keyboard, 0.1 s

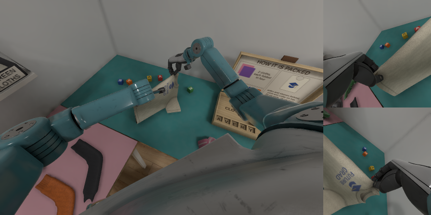R 68 456 543, -4 100 3, -75 -5 66, 0, tips 12 45 122, 22 54 125, 4 57 125. L -126 480 352, -3 100 4, 65 5 -76, 1, tips 16 -40 123, 20 -57 125, 4 -56 125. Base. Head -26 56. Camera 1426, 0 83 56, 100 0 0

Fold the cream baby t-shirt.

R> d3 r7 e1 j1 L> a1 r10 w2 e1 x1
